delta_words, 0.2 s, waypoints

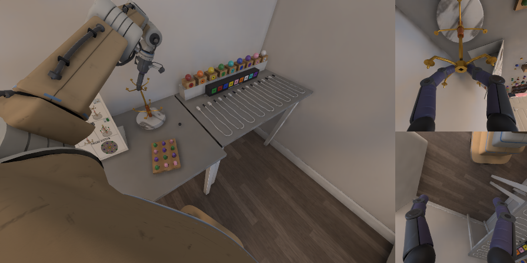R 486 284 -8, 0 100 0, -85 0 53, 126, tips 0 -74 146, 0 74 147. L -286 353 586, -47 88 -4, 9 0 -100, 19, tips 0 18 146, 0 -18 146. Base. Head 32 50. Camera 586, 0 77 64, 100 0 0

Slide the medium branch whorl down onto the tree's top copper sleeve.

R right 1 tipaway 0 L down 13 near 1 tipaway 0 close 16t500492497i500512496 B500500500 E499500
